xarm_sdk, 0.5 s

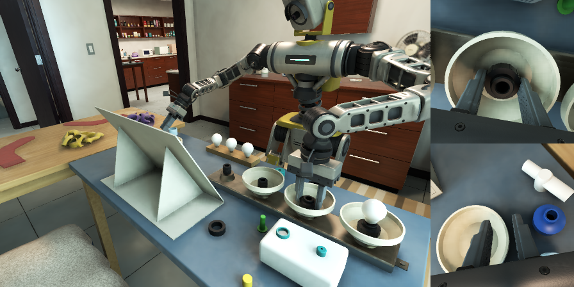R 424 -478 82, 66 -21 -72, -29 -96 0, 27. L 484 239 65, 0 0 -100, -2 -100 0, 41. Base. Camera 999 422 450, -65 -65 -40, -69 72 -4
right.set_servo_cartesian([423.9, -478.3, 82.3, 179.7, -43.9, -16.8])
right.set_gripper_position(207)
left.set_servo_cartesian([484.1, 238.8, 64.6, -179.9, 0.1, -1.4])
left.set_gripper_position(317)
base.move(0.0, 0.0, 0.0)

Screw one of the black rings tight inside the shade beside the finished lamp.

left.set_servo_cartesian([484.1, 238.8, 64.6, -179.9, 0.1, -61.2])
left.set_gripper_position(287)
